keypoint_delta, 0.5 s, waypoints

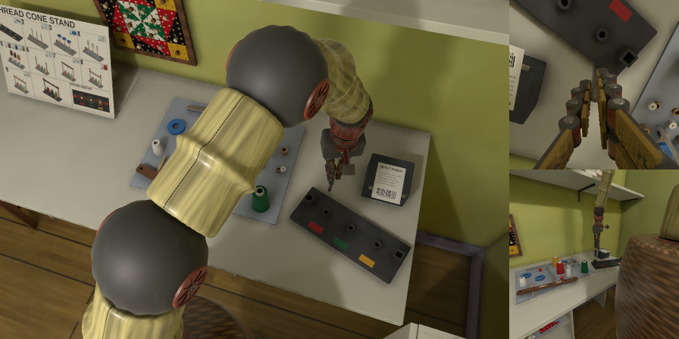R 164 947 510, 0 100 0, -100 0 -7, 6. Base. Camera 1931, -4 87 49, 100 4 0

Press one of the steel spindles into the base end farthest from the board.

R602497368492500489509499512 B500500500
